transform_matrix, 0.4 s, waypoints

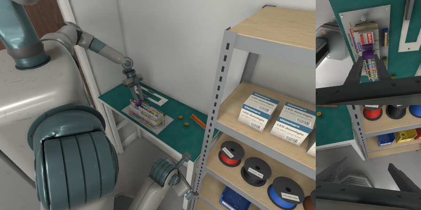R 372 -161 133, 46 12 -88, 3 -99 -12, 128. L 443 465 114, 5 -35 -94, 94 33 -7, 35. Base. Camera 122 -442 883, 34 67 -66, 87 -49 -5
right matrix: 0.886 0.029 0.463 0.372 -0.028 -0.993 0.117 -0.161 0.463 -0.117 -0.879 0.133; gripper: 0.128
left matrix: -0.330 0.943 0.053 0.443 0.878 0.327 -0.349 0.465 -0.346 -0.068 -0.936 0.114; gripper: 0.035
base: 0.000 0.000 0.000

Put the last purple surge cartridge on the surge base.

right matrix: 0.885 0.029 0.464 0.373 -0.029 -0.993 0.118 -0.161 0.464 -0.118 -0.878 0.133
left matrix: -0.330 0.943 0.052 0.443 0.880 0.327 -0.345 0.465 -0.343 -0.068 -0.937 0.094; gripper: 0.023
